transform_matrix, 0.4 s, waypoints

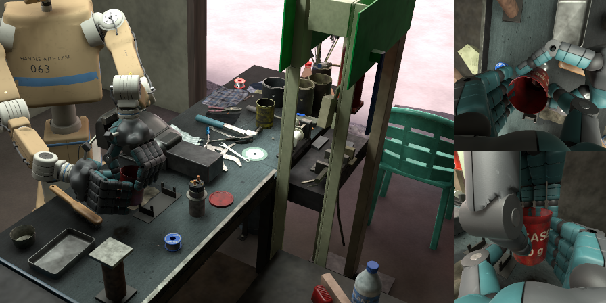R 749 218 138, 40 90 -18, 91 -38 15, 73, tips 0 -52 180, 43 47 184, 14 47 184, -14 47 184, -43 47 184. L 746 235 183, 30 -4 -95, -56 -81 -15, 70, tips 0 50 180, 43 -46 183, 14 -46 183, -14 -46 183, -43 -46 183. Camera 2074 192 1094, -82 21 -53, 23 97 2
right matrix: -0.070 0.912 0.405 0.749 0.225 -0.381 0.897 0.218 0.972 0.153 -0.178 0.138; gripper: 0.073; thumb: 0.000 -0.052 0.180; index: 0.043 0.047 0.184; middle: 0.014 0.047 0.184; ring: -0.014 0.047 0.184; little: -0.043 0.047 0.184
left matrix: 0.770 -0.562 0.302 0.746 -0.579 -0.814 -0.038 0.235 0.267 -0.145 -0.953 0.183; gripper: 0.070; thumb: 0.000 0.050 0.180; index: 0.043 -0.046 0.183; middle: 0.014 -0.046 0.183; ring: -0.014 -0.046 0.183; little: -0.043 -0.046 0.183

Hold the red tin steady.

right matrix: -0.071 0.913 0.402 0.748 0.224 -0.379 0.898 0.219 0.972 0.154 -0.178 0.138; gripper: 0.054; thumb: 0.000 -0.023 0.174; index: 0.043 0.032 0.181; middle: 0.014 0.032 0.181; ring: -0.014 0.032 0.181; little: -0.043 0.033 0.181
left matrix: 0.769 -0.561 0.305 0.747 -0.579 -0.815 -0.039 0.235 0.270 -0.147 -0.952 0.183; gripper: 0.052; thumb: 0.000 0.044 0.179; index: 0.043 -0.042 0.183; middle: 0.014 -0.042 0.183; ring: -0.014 -0.042 0.183; little: -0.043 -0.042 0.183
